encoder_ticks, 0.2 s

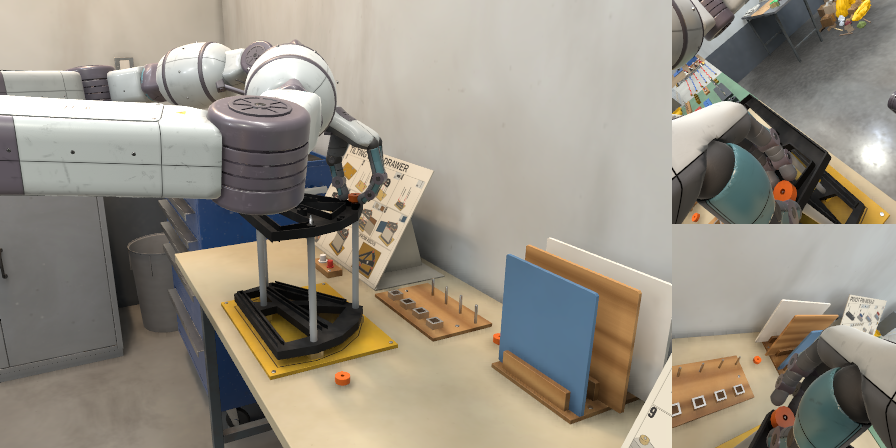R joints 108 19 -78 89 48 -115 107, 808 -18 276, 0 0 -100, 64 -77 0, 23, tips 21 36 153, 34 79 155, 8 79 154. L joints 109 49 -78 95 120 -81 -64, 679 162 276, 0 0 -100, 32 95 0, 22, tips 22 -39 153, 34 -80 154, 9 -81 154. Torso joints 465. Base. Camera 330 -981 547, 40 87 -30, 91 -42 -1
3281,2266,1163,3061,2597,737,3271,23,21,36,153,34,79,155,8,79,154,3286,2609,1157,3131,3413,1131,1325,22,22,-39,153,34,-80,154,9,-81,154,465,0,0,2048

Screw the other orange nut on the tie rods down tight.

3282,2266,1163,3061,2596,739,3268,29,21,34,153,34,82,155,8,82,154,3286,2609,1157,3132,3413,1132,1327,25,22,-37,153,34,-82,154,9,-83,154,465,0,0,2048
